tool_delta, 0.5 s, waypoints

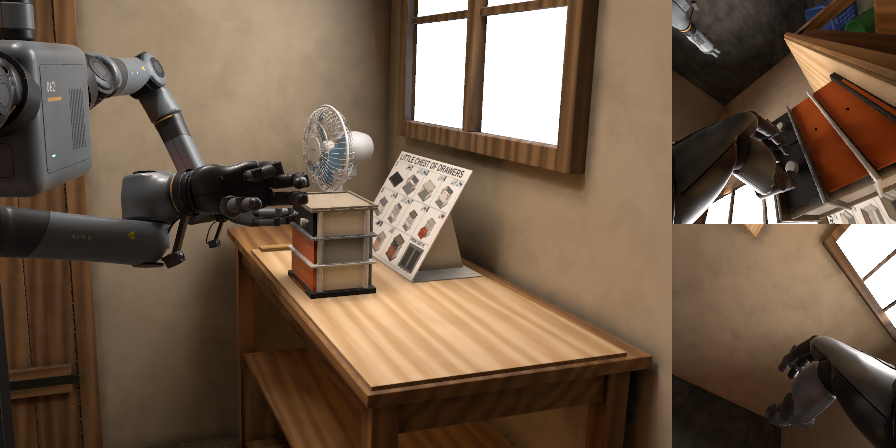R -75 164 917, 52 -12 -84, 83 -15 54, 50, tips 17 14 124, 27 80 125, 6 80 125, -13 40 67. L -115 339 1667, 95 1 32, -32 11 94, 24, tips 17 -26 124, 25 -67 125, 6 -67 124, -13 -40 67. Base. Camera 1262, 0 21 98, 100 -1 0

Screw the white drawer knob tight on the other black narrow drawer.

R500500500500500500501t500500500i500500500m500500500r500500500 L499499503500499384500t500501500i500500500m500500500r500500500 B500500500
